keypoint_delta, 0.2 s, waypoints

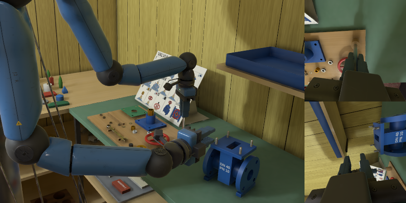R 179 471 934, 69 0 72, 0 100 0, 25. L 146 580 1346, 0 100 0, 32 0 -95, 11. Base. Camera 1497, 1 37 93, 100 -2 0

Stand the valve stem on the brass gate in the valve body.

R500500500 L500473499498501504501501496
